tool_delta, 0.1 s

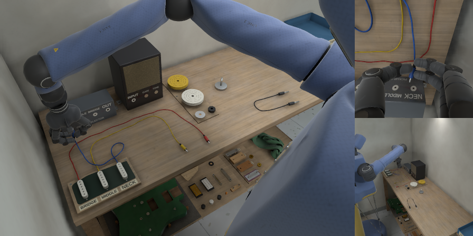R -394 771 661, -5 99 14, -88 2 -47, 1, tips 0 -14 159, 15 9 162, -15 11 161. Base. Camera 821, 0 71 70, 100 0 0

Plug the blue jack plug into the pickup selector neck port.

R531497500498502498499t500506497i500495496m500495498 B500500500
